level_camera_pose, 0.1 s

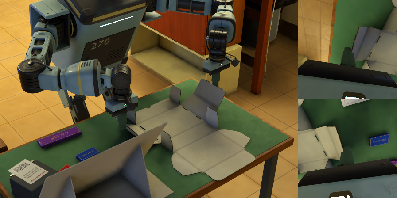R -101 1049 1469, -1 100 0, -78 -1 -62, 0. L 273 1050 1765, 1 100 1, -79 2 -62, 0. Base. Camera 1145, 0 54 84, 100 0 0
R475762617499600500422499438000 L568763691501600501421502438000 B500500500

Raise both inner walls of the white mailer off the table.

R481757622499600500422499438000 L562757686501600501421501438001
